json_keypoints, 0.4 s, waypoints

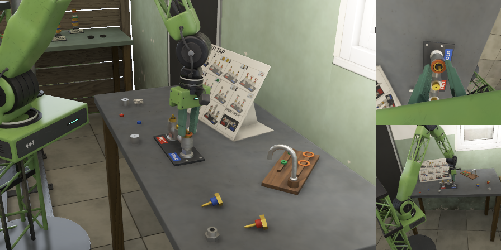R 669 66 74, -4 -10 -99, -35 -93 10, 31. Base. Camera 1212 -977 616, -42 81 -40, 89 46 0
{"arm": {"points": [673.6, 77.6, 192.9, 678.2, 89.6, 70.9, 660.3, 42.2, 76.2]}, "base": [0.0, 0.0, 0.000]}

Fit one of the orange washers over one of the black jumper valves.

{"arm": {"points": [671.4, 70.5, 189.3, 677.5, 87.8, 68.4, 660.9, 43.9, 70.4]}, "base": [0.0, 0.1, 0.000]}
